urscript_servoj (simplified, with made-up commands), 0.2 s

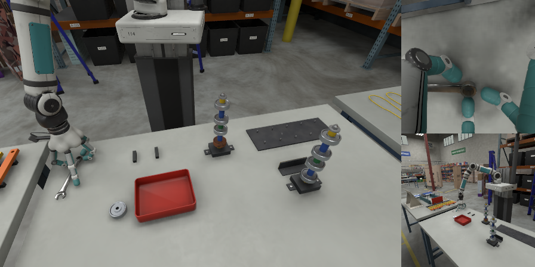R joints 24 61 97 0 22 -158, 529 -210 -1, 0 0 -100, -70 72 0, 35, tips 0 -26 132, 112 -36 130, 15 21 132, -15 20 132, -113 -37 129. Torso joints 767. Base. Camera 999 275 575, -74 -6 -67, -7 100 -1
servoj([0.4220, 1.0625, 1.7003, -0.0005, 0.3766, -2.7627])
rq_move(199)
set_thumb([0.000, -0.026, 0.132])
set_index([0.112, -0.036, 0.130])
set_middle([0.015, 0.021, 0.132])
set_ring([-0.015, 0.020, 0.132])
set_little([-0.113, -0.037, 0.129])
set_torso([0.767])
set_base([0.000, 0.000, 0.0000])

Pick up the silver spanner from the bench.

servoj([0.4209, 1.0622, 1.7017, -0.0011, 0.3767, -2.7613])
rq_move(210)
set_thumb([0.000, -0.022, 0.133])
set_index([0.113, -0.036, 0.129])
set_middle([0.013, 0.018, 0.133])
set_ring([-0.013, 0.018, 0.133])
set_base([0.000, 0.000, 0.0001])
